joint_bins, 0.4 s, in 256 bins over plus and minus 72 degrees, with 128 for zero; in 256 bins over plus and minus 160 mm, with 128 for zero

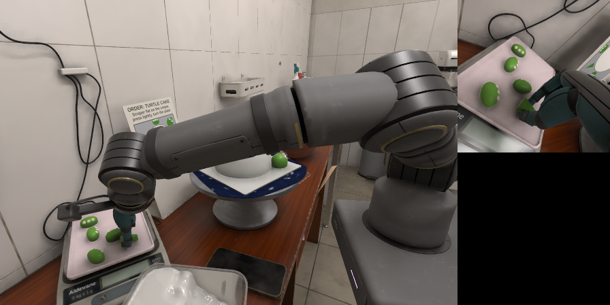R joints -59 57 -56 73 11 53 76, 592 155 881, 8 6 -99, 58 -82 0, 4, tips 13 28 105, 13 51 106, 5 37 60. Torso joints 487. Base. Camera 324 469 1182, 20 -91 -35, -98 -20 -3

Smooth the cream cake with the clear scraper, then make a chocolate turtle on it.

128 123 126 126 126 133 126 0 128 128 128 128 128 128 128 128 127 128 128 128 128
